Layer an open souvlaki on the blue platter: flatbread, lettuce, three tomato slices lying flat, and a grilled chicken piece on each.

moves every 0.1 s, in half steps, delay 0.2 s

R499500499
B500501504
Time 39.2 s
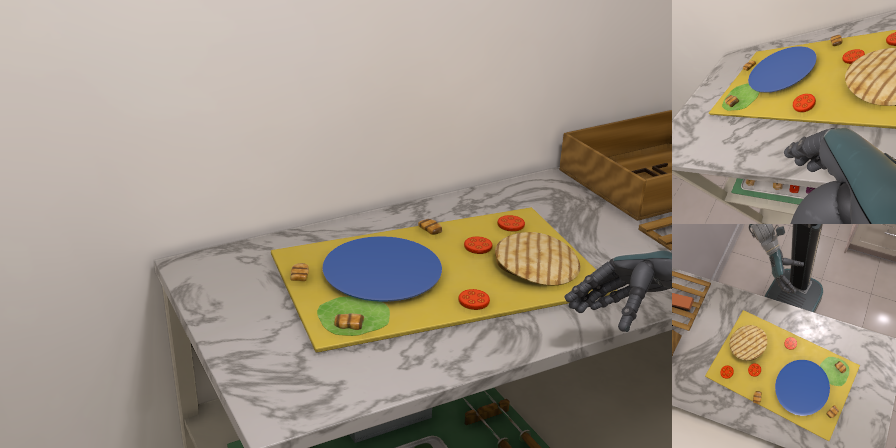C530 R601704528433558454457520588096t515488623i521606624m504606625r487607622l472604602e719687497

B500503515
B501506530
B501510545
B502513557
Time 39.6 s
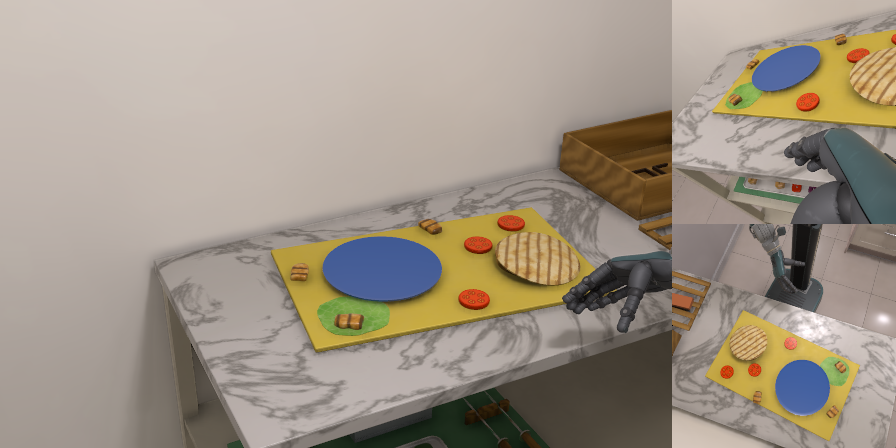C530 R598703525435558452454520586096t515488623i521606624m504606625r487607622l472604602e717687500

B502515567
B502516573
B501517576
B501517576
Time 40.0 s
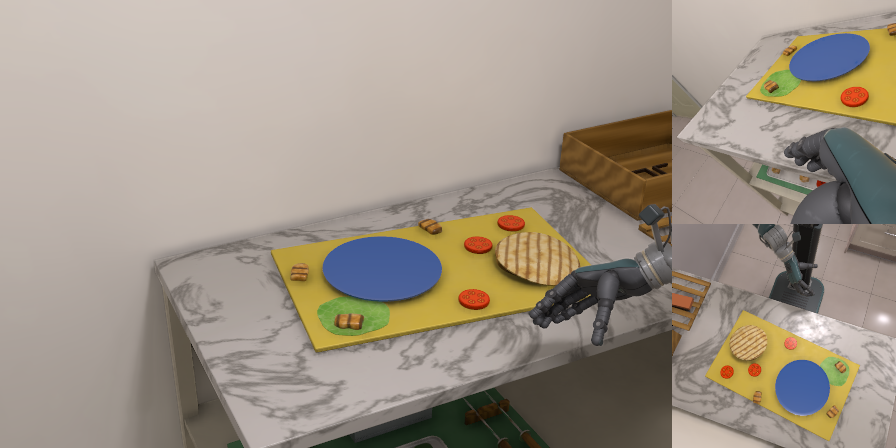C530 R583704515445558440439520576096t515488623i521606624m504606625r487607622l472604602e705687511

B501515572
B501514565
B501512555
B501509543
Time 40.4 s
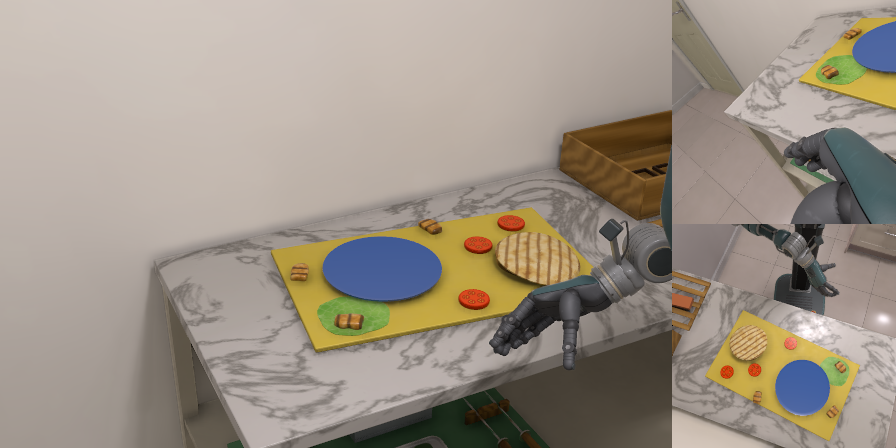C530 R569704499459558430424520562096t515488623i521606624m504606625r487607622l472604602e689687521

B501506529
B500503513
hold
hold
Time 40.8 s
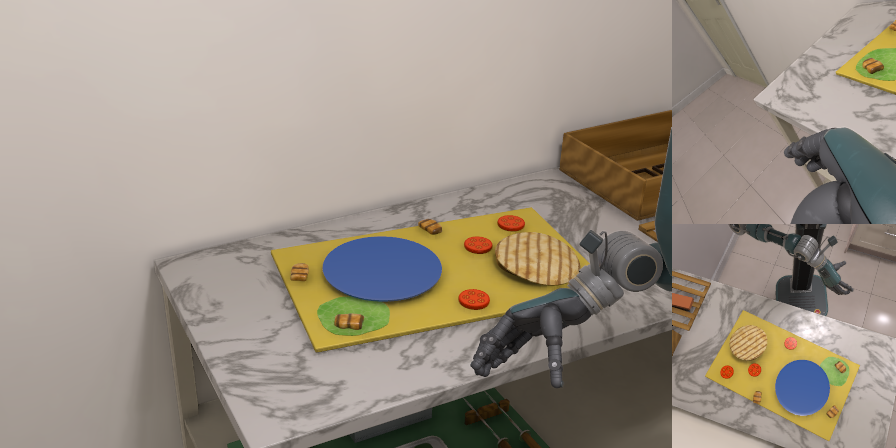C530 R564704491465558426419520555096t515488623i521606624m504606625r487607622l472604602e682687525

hold
hold
hold
hold
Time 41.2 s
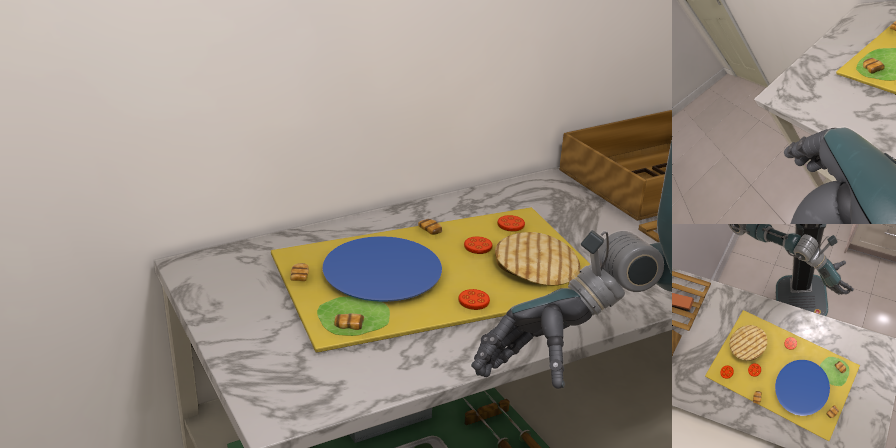C530 R564704491465558427419520555096t515488623i521606624m504606625r487607622l472604602e682687524

Ri498500500m500487500r500495501
Ri496500500m500461491r500472499l501485506
Ri495500500m501444468r501440477l505454502
Rm502454454r502442452l507437477
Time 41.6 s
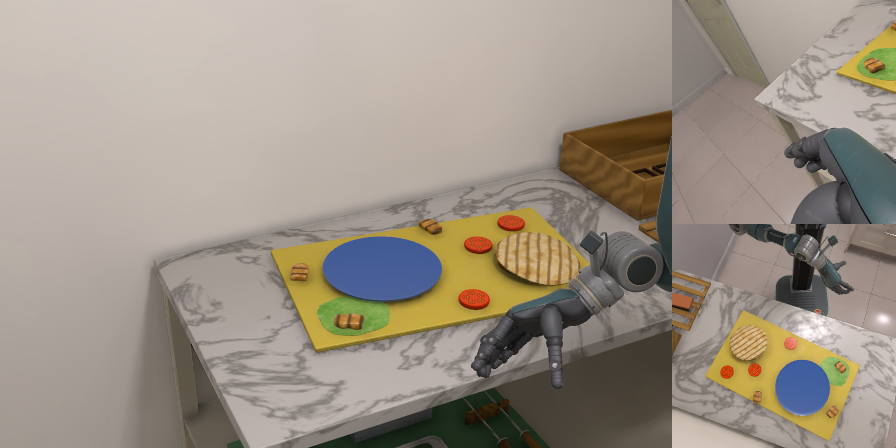C530 R564704491465558427419520555095t515488623i519606624m504589624r487597623l472601604e682687524

Ri498500500m502477460r505467448l506453454
Rm501494479r502492471l504482458
hold
Rr500500498l501500496
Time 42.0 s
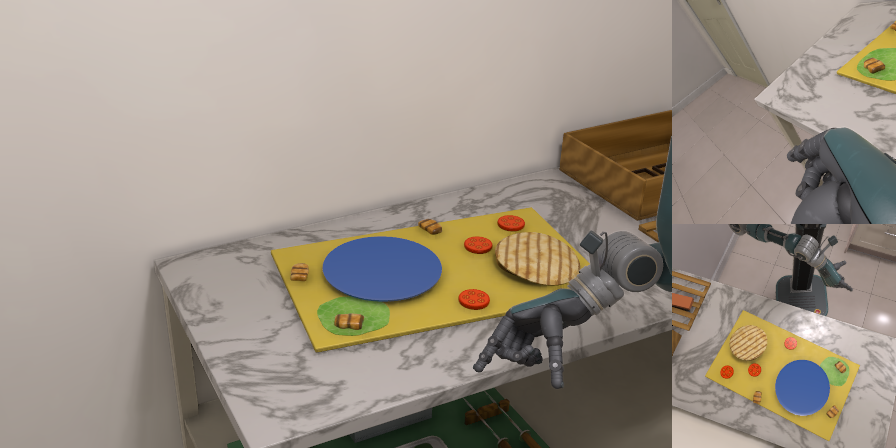C530 R564704491465558427419520555072t515488623i516605624m506544576r490540570l478538567e682687524

Rr500501496l501500497
R500504503503498500500
R503510511506496500500r500500498l500500499
R505516524511492500500l500501500e505492521
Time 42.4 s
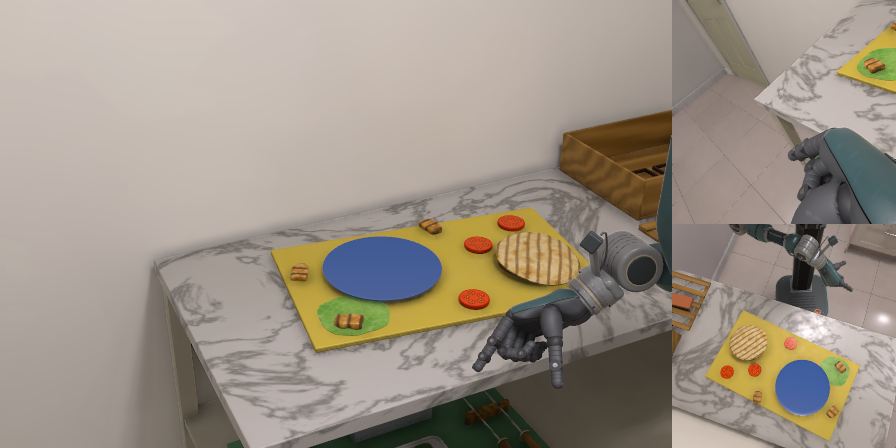C530 R564704492465559427419520555072t515488623i515605624m506543575r490540567l479539560e682687525

R507522537517490500500e505490527
R507526551523486499500e504486537
R510532565528482499500e505480549
R513532582534480499500e507476556
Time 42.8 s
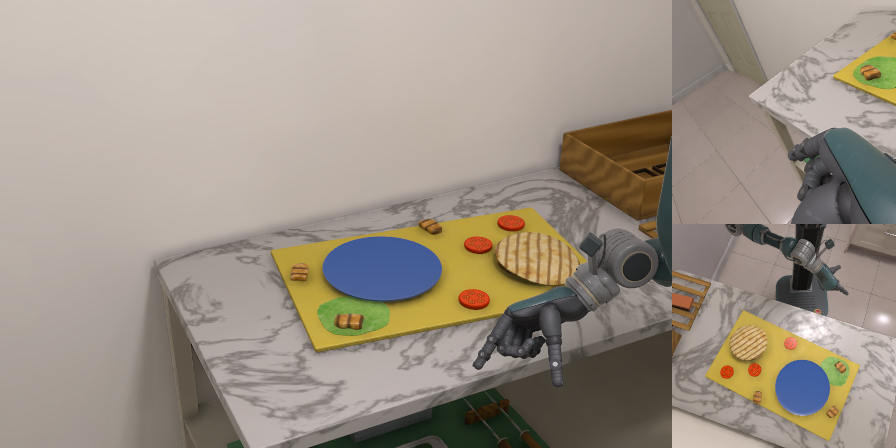C530 R566708499471567431415514551072t515488623i515605624m506543575r490540566l479539560e683685530

R514530599538478500500e510470562
R516522617540478502500e509462566
R519516631542476502500e512454569
R519506645545476499500e510448570
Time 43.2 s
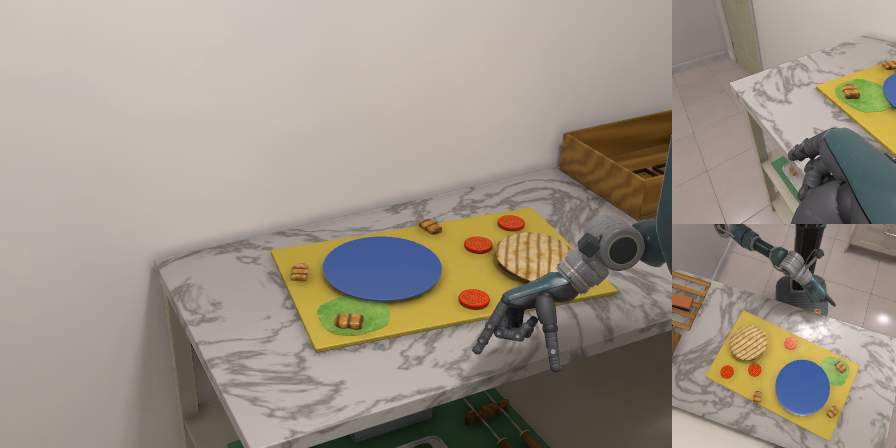C530 R569715521480582447408502539072t515488623i515605624m506543575r490540566l479539560e684679543

R521492658548476499500e510444570
R524476669550476500500e513438568
R527456678551474502500e514430563
R531444676548474499500e510430556
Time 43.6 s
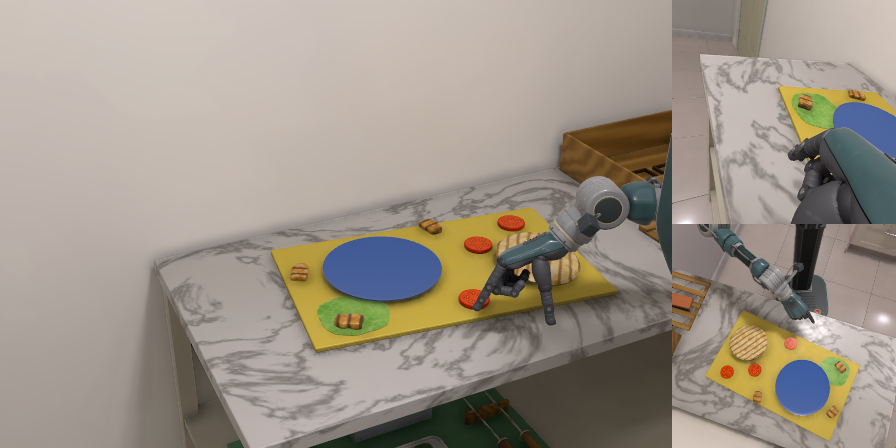C530 R574714555487596474403493521072t515488623i515605624m506543575r490540566l479539560e686668557

R539454662539474488500e497448547
R547464639526472478500e484466537
R550456619515468478500e477474533
R549442605511464486500e478472532
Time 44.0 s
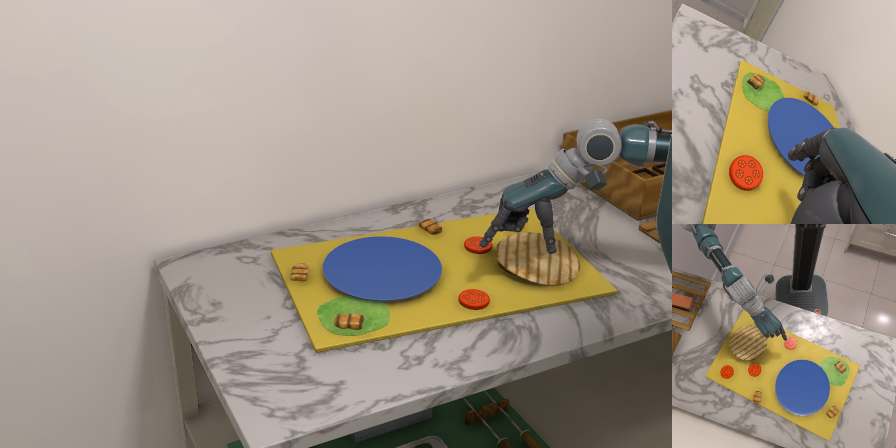C530 R583705591497600499400497500072t515488623i515606624m506543575r490540566l479539560e686657567

R548430589507460493500e481472529
R544422575504458501500e482472527
R543414563503458508500e482472524
R539412551502458516500
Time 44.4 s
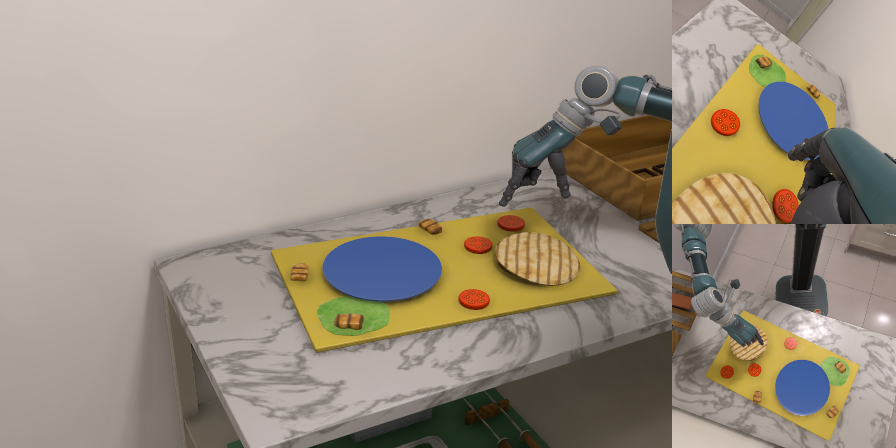C530 R593691611501600504404502473072t515488623i515606624m506543575r490540566l479539560e682651574

R536410543502458521500
R533414535503460525500
R530416526505462527500
R527424518506466528500
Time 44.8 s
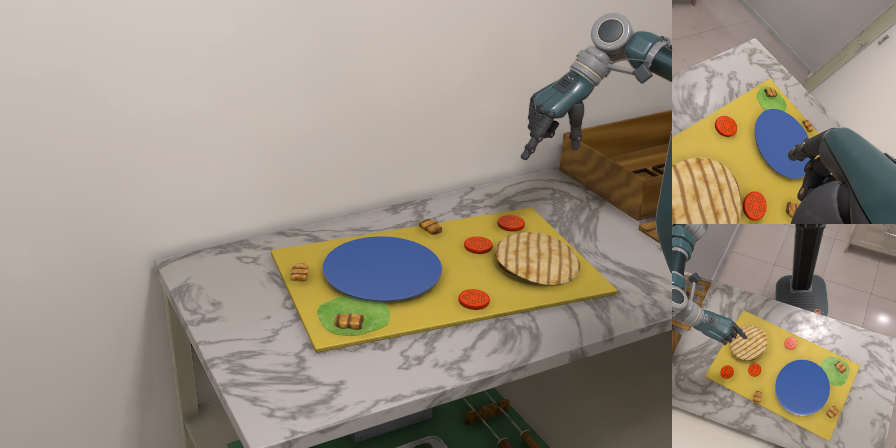C530 R600672621485599504416490446072t515488623i515606624m506543575r490540566l479539560e679645578

R524432512505470527500e493478513
R521444509505476524500
R519452507506480520500
R511466503505486515500
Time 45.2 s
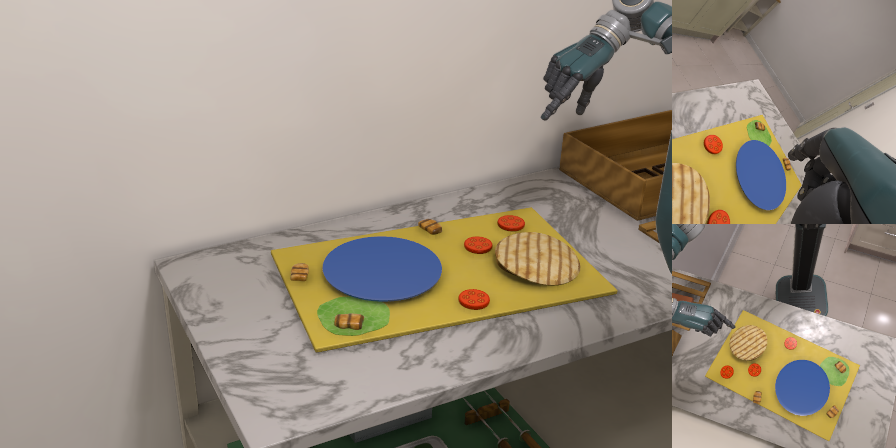C530 R604658625466594502433477429072t515488623i515606624m506543575r490540566l479539560e678641580

R508478500503490511500
R503490497
hold
hold
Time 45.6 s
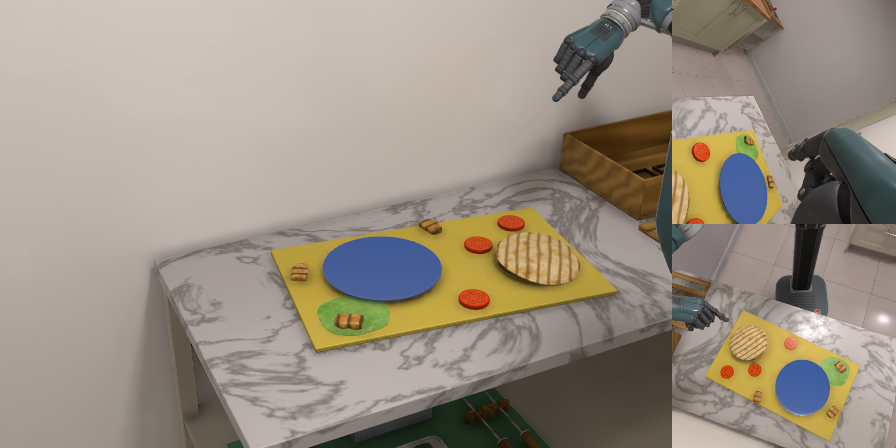C530 R606653626458591501441474423072t515488623i515606624m506543575r490540566l479539560e677640581

hold
R501498496
hold
R503498494
R503498491
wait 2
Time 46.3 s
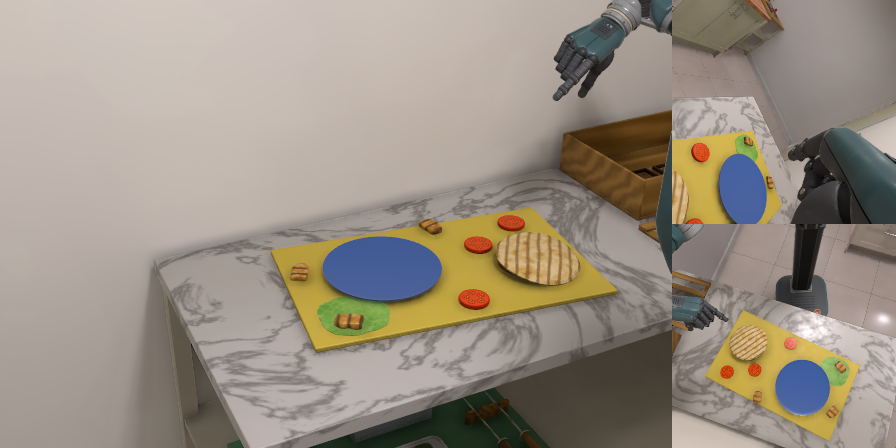C530 R606653625458591501441474423072t515488623i515606624m506543575r490540566l479539560e678640580

hold
hold
R500504497e500502503
R501516496e500514503
R501528496e499528501
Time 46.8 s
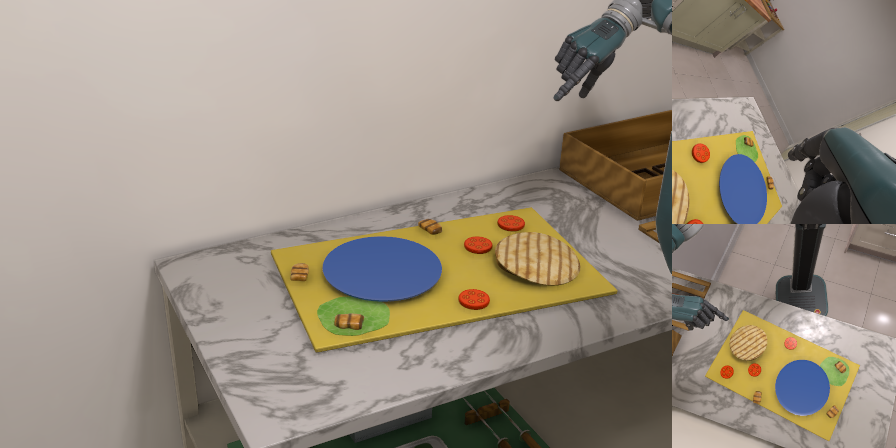C530 R606653625458591501441474423072t515488623i515606624m506543575r490540566l479539560e678640580

R498538496e497540500
R498548496e497546500
R500556497e499550499
R501552496e499548499
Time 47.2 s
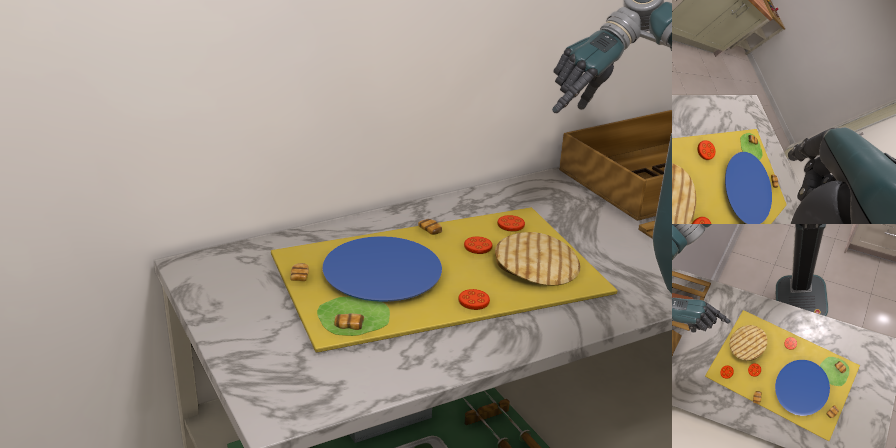C530 R606661625458591501441474423072t515488623i515606624m506543575r490540566l479539560e678648580

R501544496e497544500
R500538494e496540502
R498536496e496538502
R500536497e497538503
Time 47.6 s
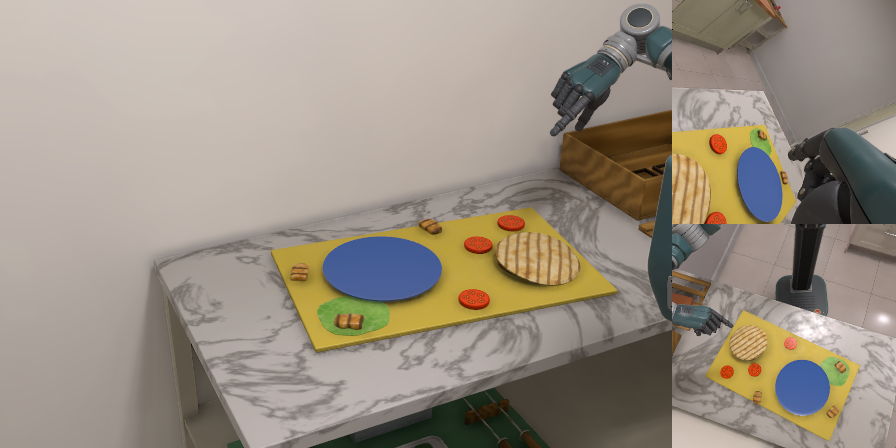C530 R606671625458591501441474423072t515488623i515606624m506543575r490540566l479539560e678657580

R500538497e499542501
R501542496e499546501
R501546496e497548500
R501542496e497544500
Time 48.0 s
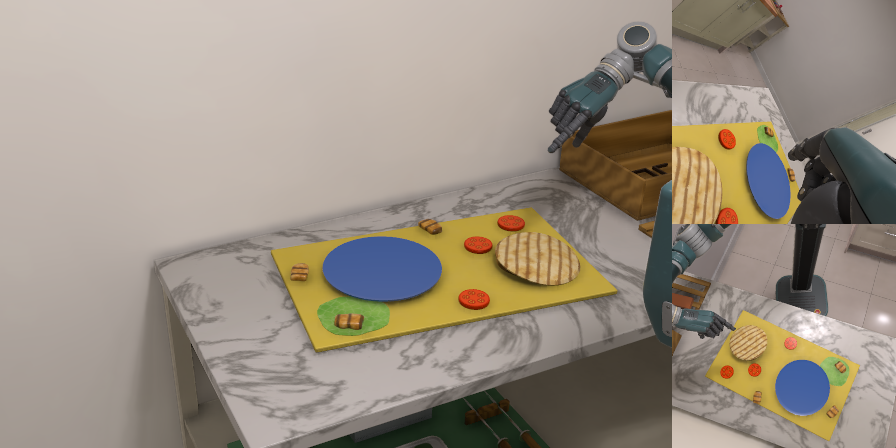C530 R606681625458591501441474423072t515488623i515606624m506543575r490540566l479539560e678666580

R498540496e497542500
R498538496e497540503
R500542497e497544503
R501546496e497546500
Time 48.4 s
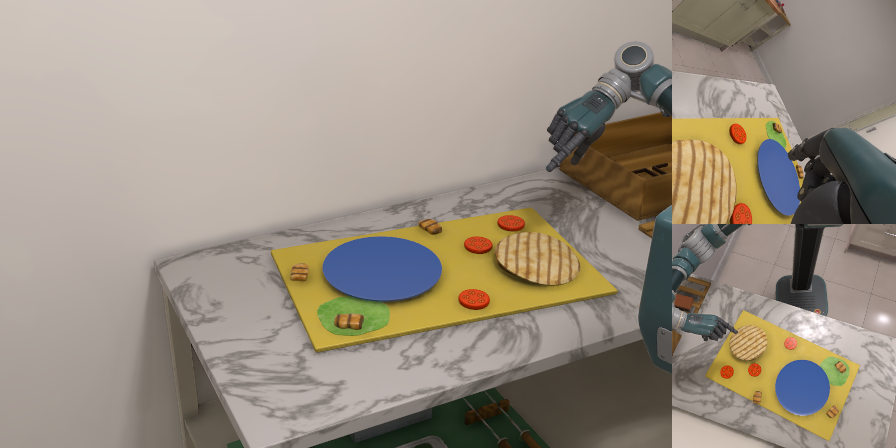C530 R606689625458591501441474423072t515488623i515606624m506543575r490540566l479539560e678675580

R501540496e497542500
R500536497e497538500
R500534497e497538503
R500530497e497540503
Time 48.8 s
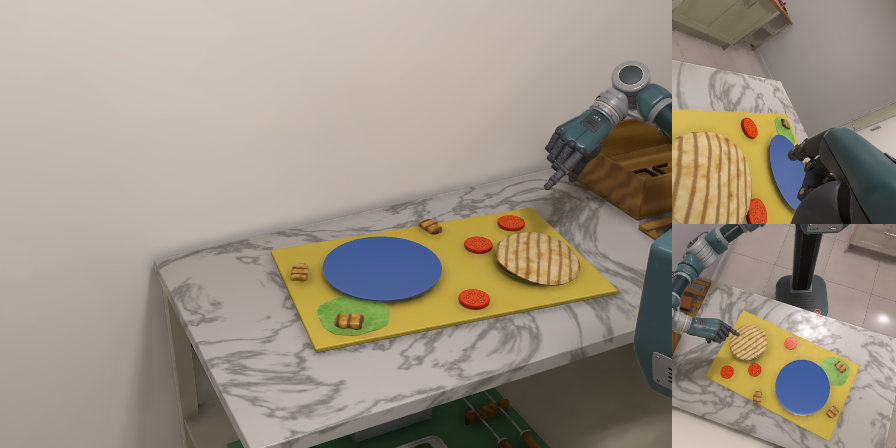C530 R606698625458591501441474423072t515488623i515606624m506543575r490540566l479539560e678684580

R500520497e497528503
Re496512502
hold
hold
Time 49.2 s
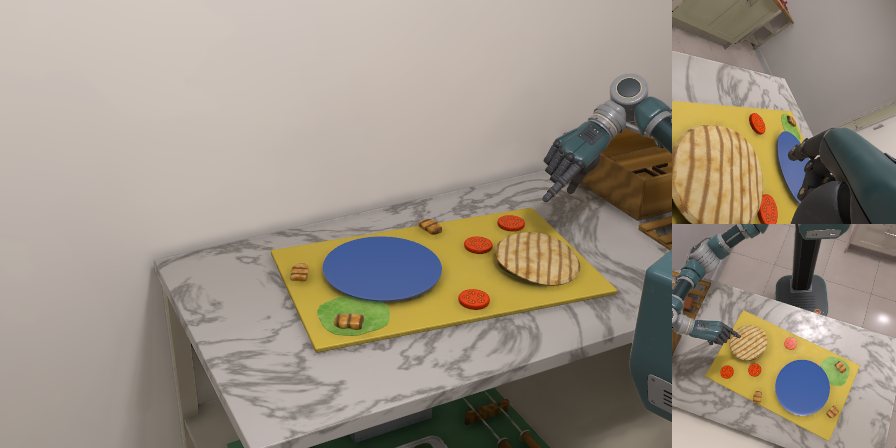C530 R606702625458591501441474423072t515488623i515606624m506543575r490540566l479539560e678690581

hold
hold
R498518496496500504500t500505501i500495501
R497538494490500507500t500511501i500490501
R497564494483500512500t500512501i500488501
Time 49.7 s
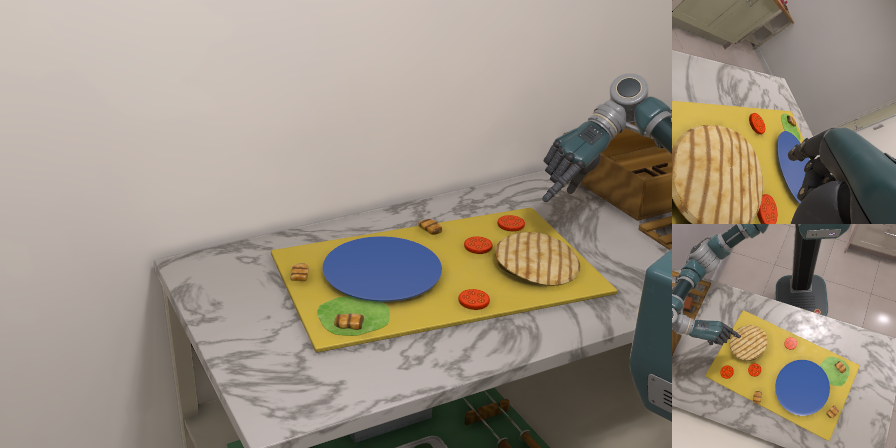C530 R606702625458591501441474423072t515488623i515605624m506543575r490540566l479539560e678690580

R496578496481500515500t500511499i500487495
R494576494482500513500t500510494i499488490
R496560493488500510500i500494493
R497544492493500507500t500504494i500498495
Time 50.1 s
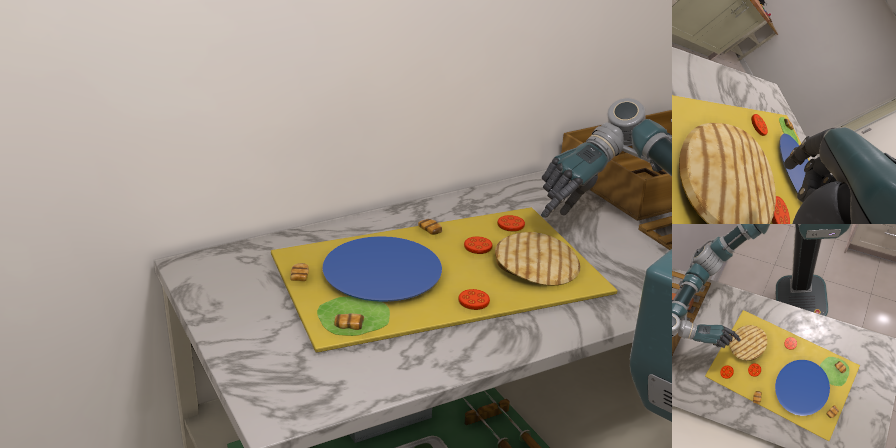C530 R605716624450586490444459428048t515502624i516588623m506543575r490540566l479539560e675698578

R497536492t500503494
R496532493t500504499i500496499m500500499r500500499l500500499
R497528494500500500500t497501498i499500500r500500499
R498516496t500500499r499500500
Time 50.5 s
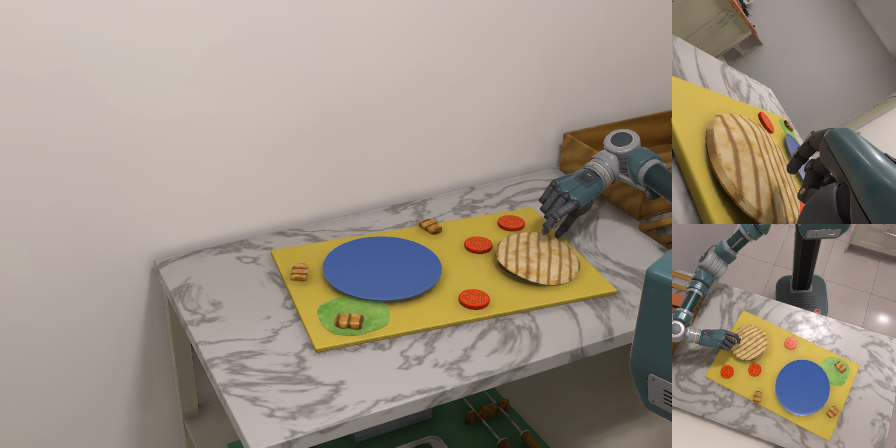C530 R604726623446583486446454430038t515510616i515583616m506543574r490540566l479539560e674702576

Rt501498498i500502499r500500501
Rt502496499m500500501l500500501
R497506494497500500500
Rt503496501
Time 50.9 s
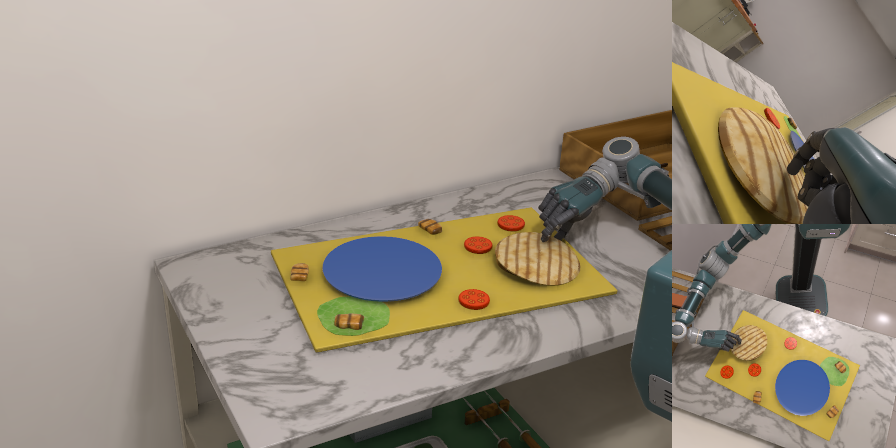C530 R604728623446583487446454430036t513513613i515583615m506543574r490540566l479539559e673702576

Rt503496501
R497504494
R493502487
R487498482t504496502
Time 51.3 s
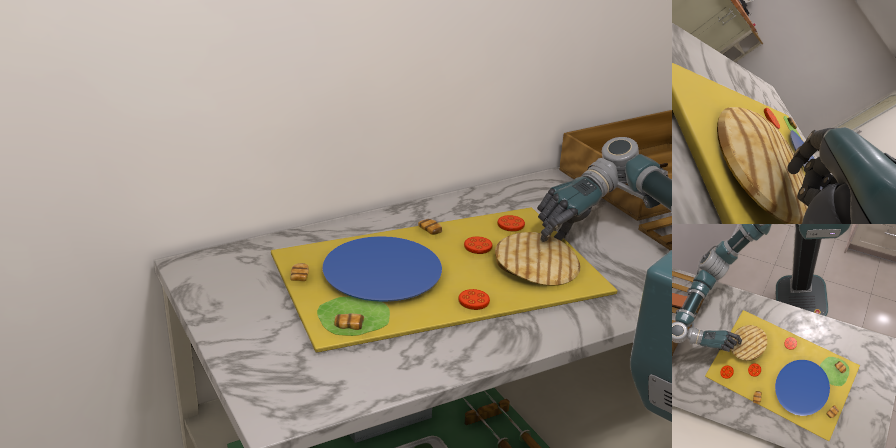C530 R604728623446583487446454430037t514511613i515584615m506543575r490540567l478539560e673702576

R482500475
R481500471
R481502471t503499502e510506493
R482504475t501503497i500497496
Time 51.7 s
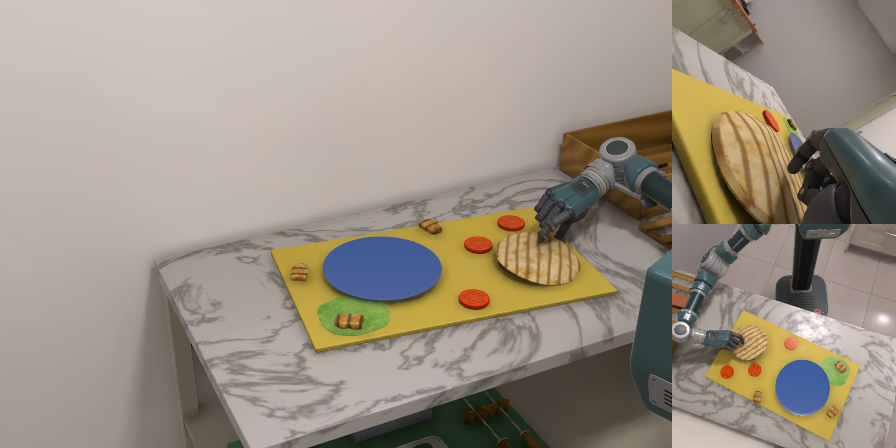C530 R601727620446583487446454430040t515508614i515584615m506543575r490540567l478539560e675703575

R488504486494500503500t500504499i500497500m500500499r500500499l500500499
R491502495492500506500t500505499i500497500m500500497r500500497l500500498
R497494500493500507500t500504499i500497500l501500497
R500490500493500507500m500500497r500500497
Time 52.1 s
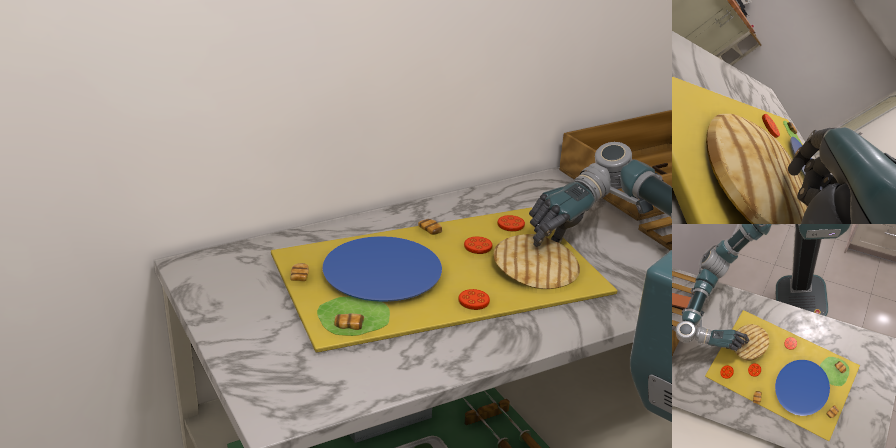C530 R599727617445582484447450431035t515513612i515580614m506543573r490540565l478539559e675704574

R503488500493500507500t500502499m500500497r500500497l500500498
R501488499492500506500m500500497r500501498l500501498
R501490499493500504500t501503495i501498495m500500504r500500503l500500503
R501492499t502508495i502493495
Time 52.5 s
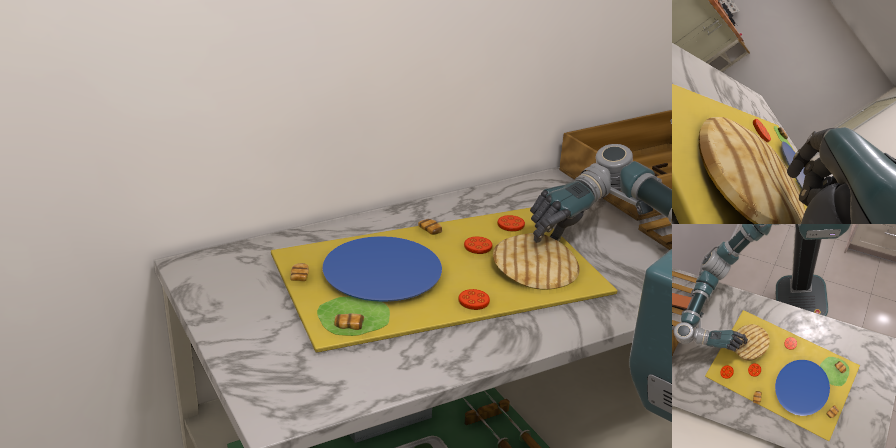C530 R599726618441578480449445434032t515515611i515578613m506544569r490540562l479540556e673705574

R504496501499500501500t502509496i502491496l500499503
R506500503t501510499i501491499
R504500501t501508500i501489500
Rt500506500i501488500
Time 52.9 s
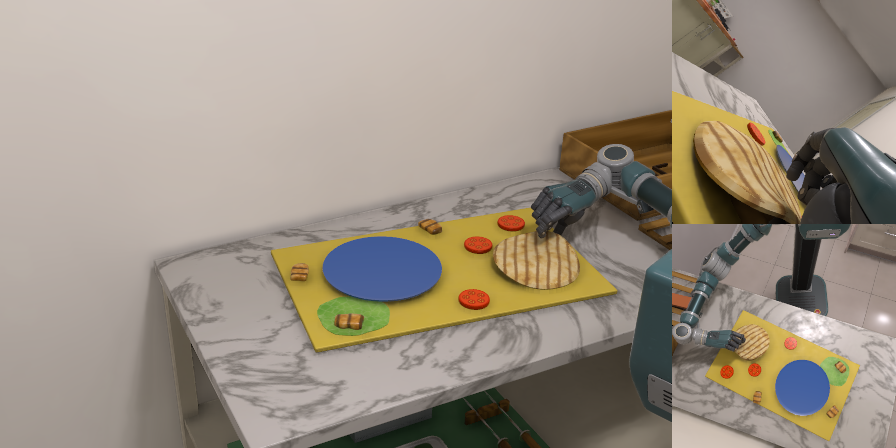C530 R599725619440577478450443435016t517525607i517568608m506543574r490540566l478539559e672705575

Rt500504500i501493500
R500496497t500499500i501495500
R497482494t500500499i500495500
R497466492t500502500i500495500
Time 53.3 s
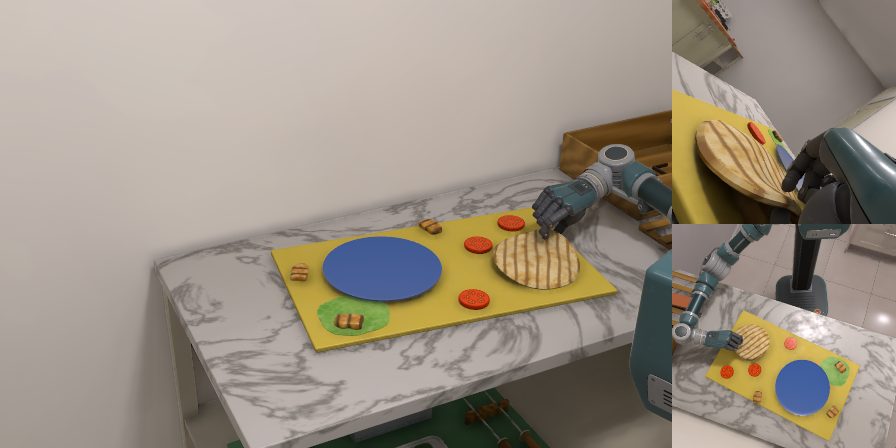C530 R599725619440577478450443435007t517530607i518559608m506543574r490540566l478539559e672705575

R495450487t500504500i500495500
R494440486t501505500i501495500
R491434486t501505500i501495499
R490430485t500505499i501495498
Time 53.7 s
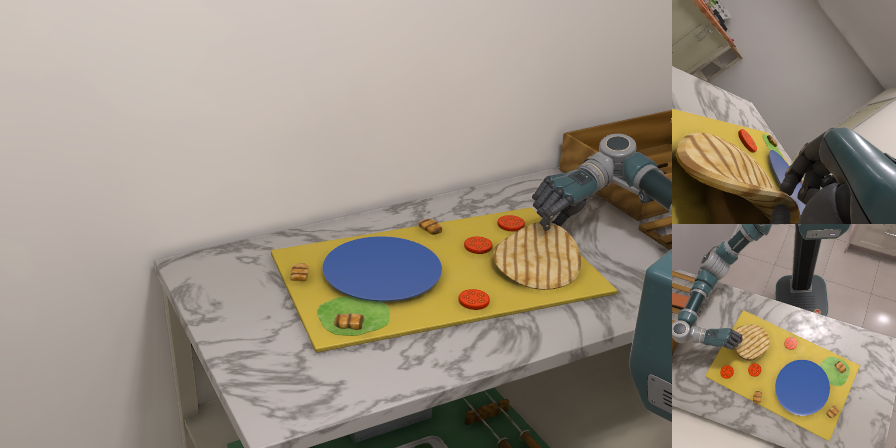C530 R598716617440577479450443435001t517532607i519554608m506543574r490540566l478539559e674703575

R488426480t500505499i501495498e506480511
R487420476t500505499e506476511
R487418476t500502500
R485422478t500503498i500497498m500500499
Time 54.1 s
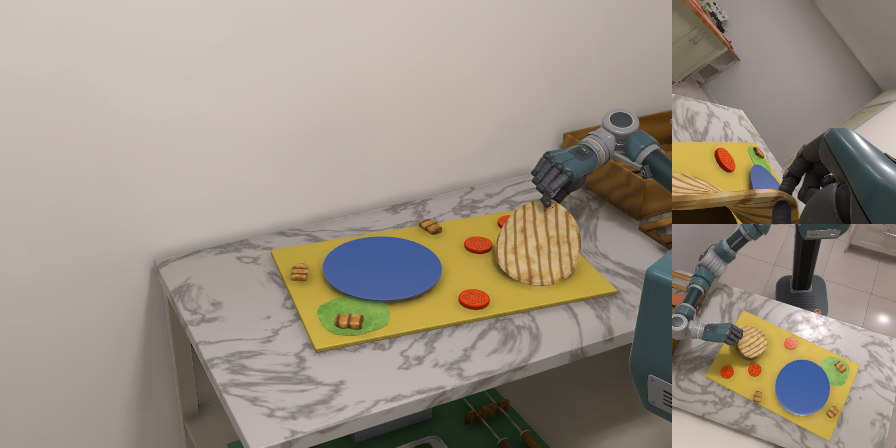C530 R596701614440577479450443435000t517535607i520550608m506543574r490540566l478539559e676699577

R488440483t500504498m500500497r500501498l501500498
R493458487r500500497
R497478492m500500497l501500497
Rt501504498i501497498m500500497r500500497
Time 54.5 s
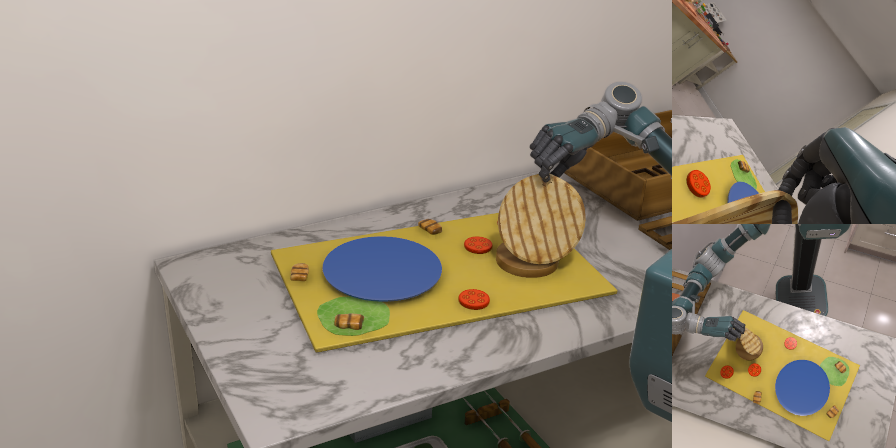C530 R593688611440577478450443435000t517535607i519550608m506544572r490541564l479539558e675696579

Rm500500497l500501498
R500498497
Rr499501499
hold
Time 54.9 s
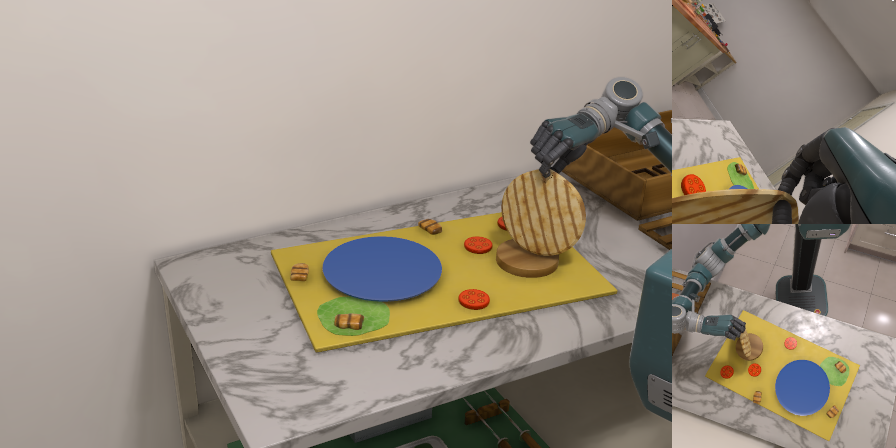C530 R593687611440577478450443435000t517536607i520550608m506544569r490540561l479540555e674695579

hold
hold
hold
hold
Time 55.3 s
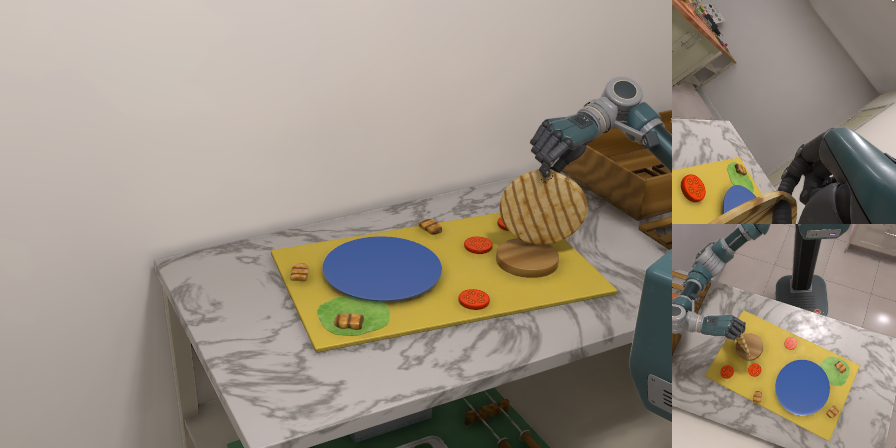C530 R593687611440577478450443435000t517536607i520550608m506544568r490541561l479540555e674695579

hold
hold
hold
hold
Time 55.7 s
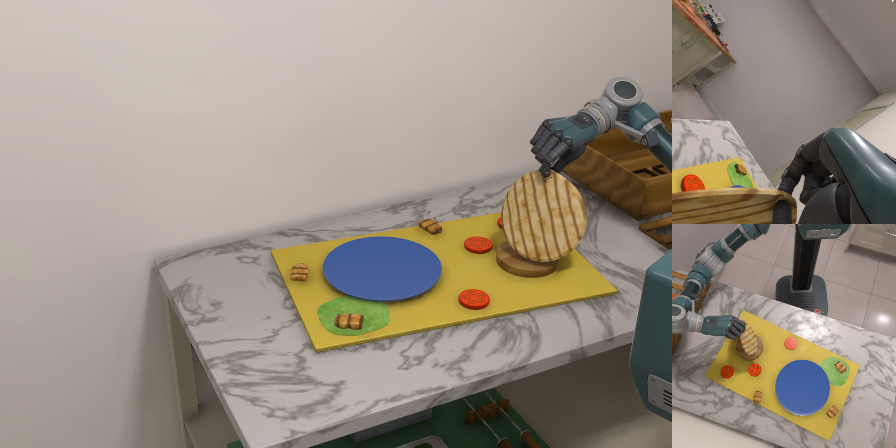C530 R593687611440577478450443435000t517536607i520550608m506544568r490541561l479540555e674695579

hold
hold
hold
hold
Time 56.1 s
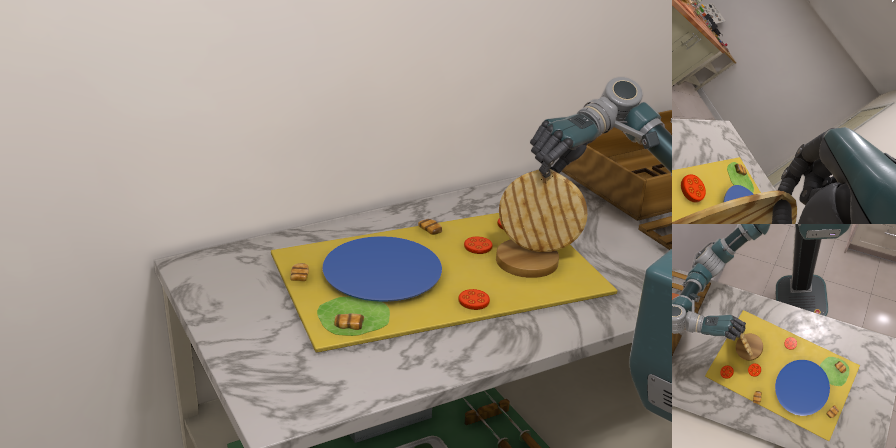C530 R593687611440577478450443435000t517536607i520550608m506544568r490541561l479540555e674695579

hold
hold
hold
hold
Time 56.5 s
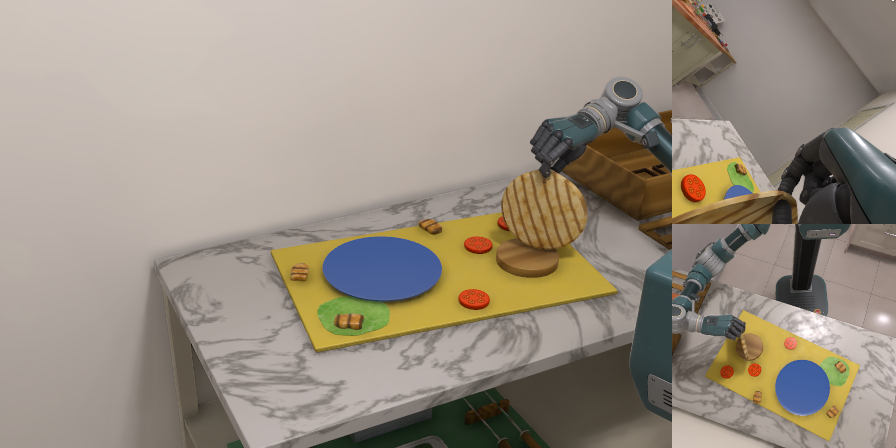C530 R593687611440577478450443435000t517536607i520550608m506544568r490541561l479540555e674695579

hold
hold
hold
hold
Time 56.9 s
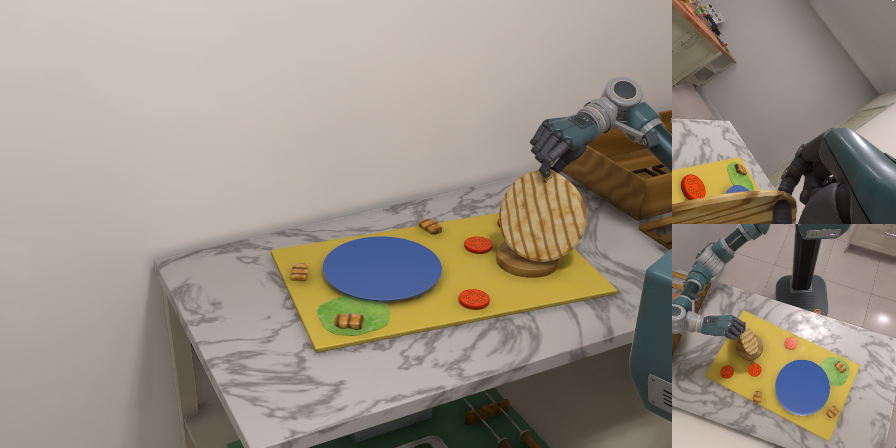C530 R593687611440577478450443435000t517536607i520550608m506544568r490541561l479540555e674695579

hold
hold
hold
hold
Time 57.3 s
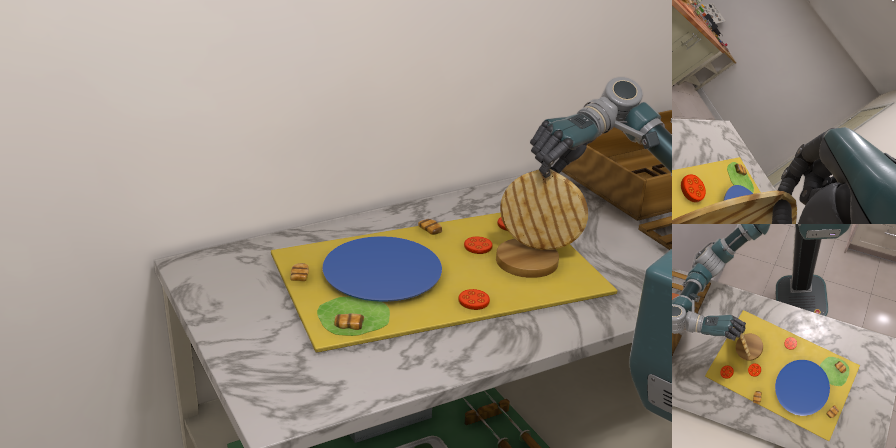C530 R593687611440577478450443435000t517536607i520550608m506544568r490541561l479540555e674695579

hold
hold
hold
hold
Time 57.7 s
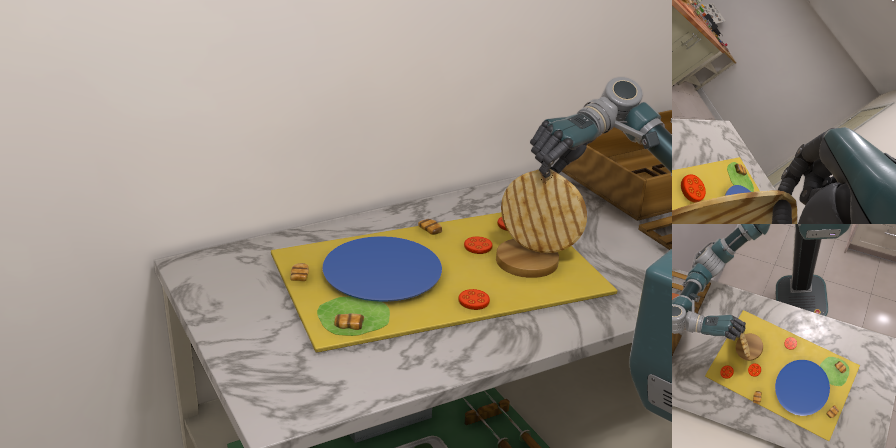C530 R593687611440577478450443435000t517536607i520550608m506544568r490541561l479540555e674695579

hold
hold
hold
hold
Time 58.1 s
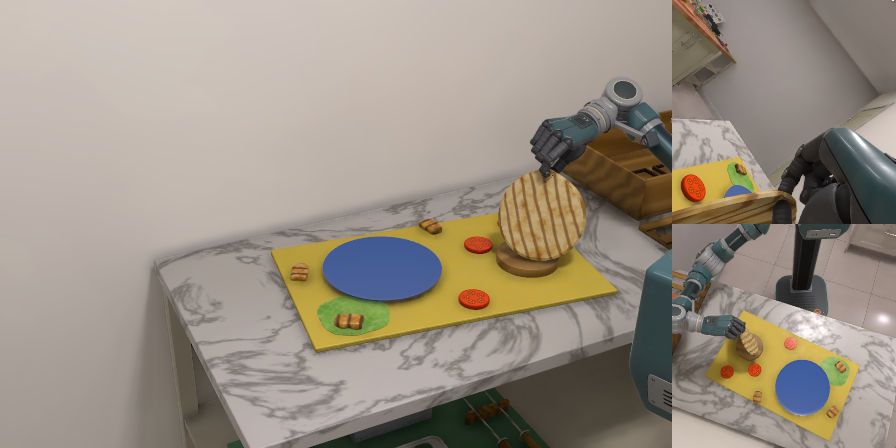C530 R593687611440577478450443435000t517536607i520550608m506544568r490541561l479540555e674695579

hold
hold
hold
hold
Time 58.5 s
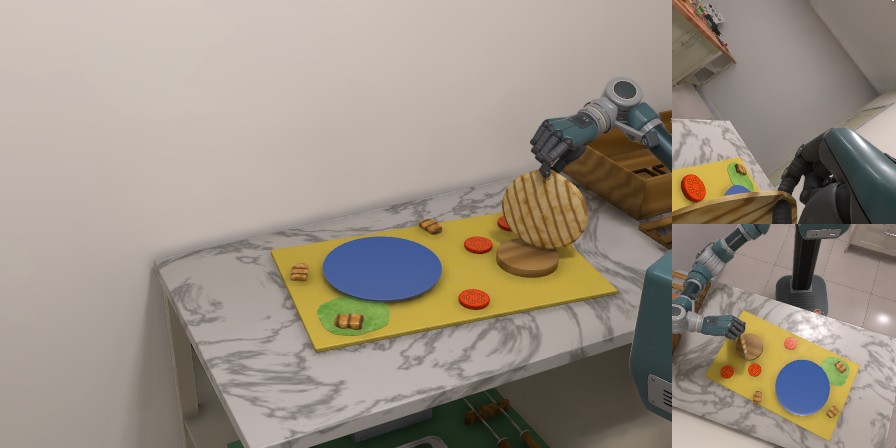C530 R593687611440577478450443435000t517536607i520550608m506544568r490541561l479540555e674695579

hold
hold
hold
hold
